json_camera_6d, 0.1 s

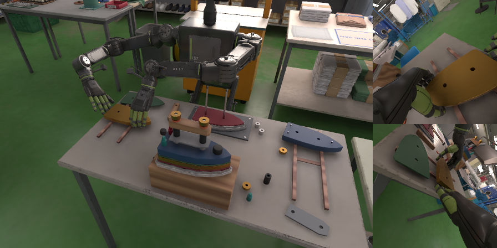R -423 -76 1159, -8 88 47, 71 38 -59, 27, tips 55 104 75, 28 142 99, 3 150 105, -17 145 97, -40 123 85. L -200 -21 1031, -4 76 65, 39 -59 71, 68, tips 14 -5 125, 21 -90 125, 3 -86 125, -13 -83 122, -28 -85 109. Base. Camera 667, 0 -77 -64
{"right": {"position": [-0.423, -0.076, 1.159], "rotation": [0.695, -0.285, 0.660, 0.714, 0.381, -0.587], "gripper": 0.027, "thumb": [0.055, 0.104, 0.075], "index": [0.028, 0.142, 0.099], "middle": [0.003, 0.150, 0.105], "ring": [-0.017, 0.145, 0.097], "little": [-0.040, 0.123, 0.085]}, "left": {"position": [-0.200, -0.021, 1.031], "rotation": [-0.921, -0.284, 0.267, 0.387, -0.590, 0.708], "gripper": 0.068, "thumb": [0.014, -0.005, 0.125], "index": [0.021, -0.090, 0.125], "middle": [0.003, -0.086, 0.125], "ring": [-0.013, -0.083, 0.122], "little": [-0.028, -0.085, 0.109]}, "base": [0.000, 0.000, 0.000]}

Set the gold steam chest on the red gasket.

{"right": {"position": [-0.420, -0.082, 1.153], "rotation": [0.693, -0.284, 0.663, 0.716, 0.375, -0.588], "gripper": 0.031, "thumb": [0.056, 0.104, 0.075], "index": [0.025, 0.148, 0.090], "middle": [0.008, 0.153, 0.102], "ring": [-0.017, 0.144, 0.098], "little": [-0.040, 0.123, 0.085]}, "left": {"position": [-0.201, -0.028, 1.028], "rotation": [-0.920, -0.288, 0.265, 0.388, -0.588, 0.710], "gripper": 0.053, "thumb": [0.019, -0.018, 0.125], "index": [0.021, -0.078, 0.125], "middle": [0.004, -0.084, 0.125], "ring": [-0.013, -0.083, 0.122], "little": [-0.028, -0.085, 0.109]}, "base": [0.000, 0.000, 0.000]}
